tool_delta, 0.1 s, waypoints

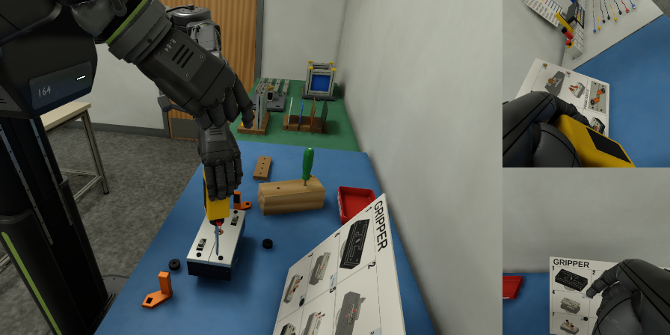R -34 129 353, 15 78 61, 87 20 -46, 44, tips 13 1 104, 12 78 105, 5 37 62, -8 34 55, -18 33 50. L -60 299 427, 1 100 1, -27 0 96, 36, tips 14 -14 104, 18 -63 105, 4 -62 106, -10 -62 102, -23 -58 92. Base. Camera 570, 1 51 86, 100 -3 0

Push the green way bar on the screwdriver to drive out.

R501500501499500501501t500500500m500500500r500500499l500500500 L499501499500500500485t500467489i498518495m500511497r500505499l500500500 B500499501
